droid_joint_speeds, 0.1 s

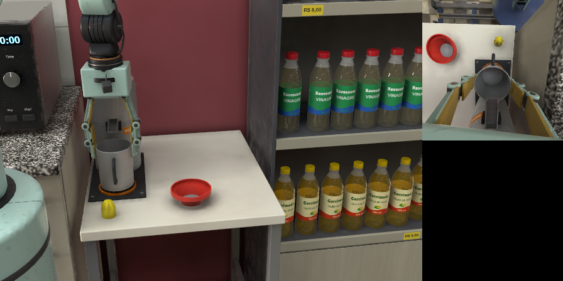R joints 21 45 126 -2 10 -13, 601 -219 129, 0 0 -100, 11 99 -1, 97. Torso joints 165. Camera -703 -308 703, 91 -13 -40, -14 -99 -1

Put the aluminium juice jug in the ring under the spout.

[0.01, 0.06, 0.00, 0.01, -0.06, -0.01, 0.50, 0.000]
